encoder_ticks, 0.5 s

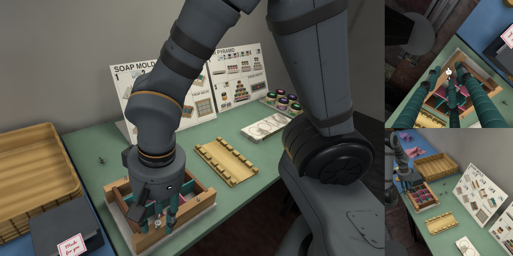R joints 42 -84 22 132 -8 30 52, 382 77 87, 0 0 -100, 29 96 0, 44. Torso joints 727. Base. Camera 163 255 539, 52 -64 -57, -74 -67 8
2527,1094,2300,3552,1959,2384,2635,44,727,0,0,2048

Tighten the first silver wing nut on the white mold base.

2507,1121,2292,3569,1969,2372,1866,44,727,0,0,2048
